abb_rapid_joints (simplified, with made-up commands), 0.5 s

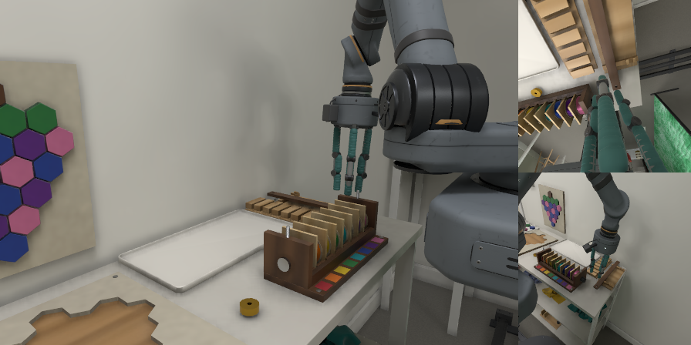R joints -40 91 26 111 -11 55 -94, 396 -140 87, 0 8 -100, 45 -89 -7, 40. Torso joints 745. Base. Camera 53 609 308, 61 -76 -23, -78 -63 0
MoveAbsJ [-40.2,90.9,25.7,110.7,-10.9,55.2,-94.5], v10, fine, tool0;
g_MoveTo 39.8;
Set_torso [744.8];
Set_base [0.0,0.0,0.0];

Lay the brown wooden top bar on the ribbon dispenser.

MoveAbsJ [-39.6,83.5,30.9,100.6,-12.8,57.2,-35.0], v150, fine, tool0;
